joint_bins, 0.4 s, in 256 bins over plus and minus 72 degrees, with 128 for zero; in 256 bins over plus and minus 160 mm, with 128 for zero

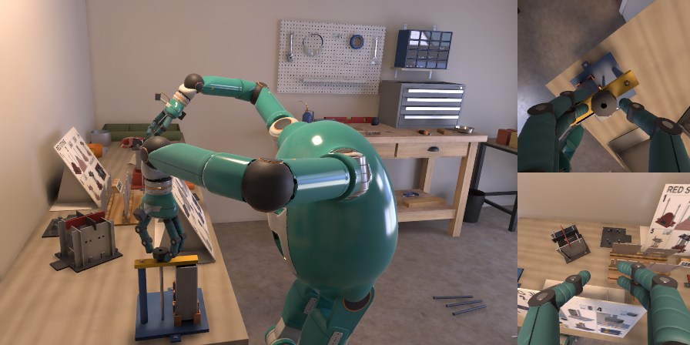R joints 76 110 -48 115 -81 60 -67, 491 -395 1149, 63 11 -77, 17 -99 0, 38, tips 0 -28 146, 12 27 147, -12 27 147. L joints 97 67 -74 103 -81 89 20, 473 209 1002, 0 0 -100, 80 -60 0, 43, tips 0 31 146, 12 -30 147, -12 -29 147. Torso joints 468. Base. Camera 463 1099 1463, -23 -93 -29, -97 23 4

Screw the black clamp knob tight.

128 128 128 128 128 128 128 76 128 128 128 128 128 128 128 128 128 132 129 123 128 130 125 207 87 128 128 128 128 128 128 128 128 128 128 128 128 128
